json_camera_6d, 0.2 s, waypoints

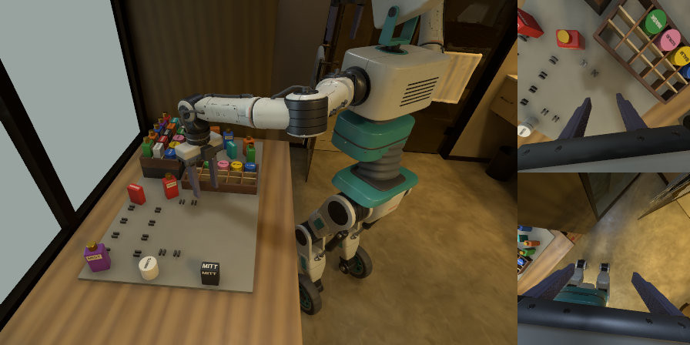R 336 -555 1120, -6 79 61, 83 -29 47, 128. L -162 49 843, 1 82 57, 68 -42 60, 56. Base. Camera 664, 6 -79 -61
{"right": {"position": [0.336, -0.555, 1.120], "rotation": [-0.548, -0.537, 0.641, 0.834, -0.293, 0.468], "gripper": 0.128}, "left": {"position": [-0.162, 0.049, 0.843], "rotation": [-0.733, -0.377, 0.566, 0.680, -0.421, 0.600], "gripper": 0.056}, "base": [0.000, 0.000, 0.000]}

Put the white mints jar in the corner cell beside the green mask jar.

{"right": {"position": [0.336, -0.555, 1.120], "rotation": [-0.548, -0.537, 0.641, 0.834, -0.293, 0.468], "gripper": 0.128}, "left": {"position": [-0.187, 0.082, 0.802], "rotation": [-0.570, -0.433, 0.698, 0.822, -0.305, 0.481], "gripper": 0.056}, "base": [0.000, 0.000, 0.000]}
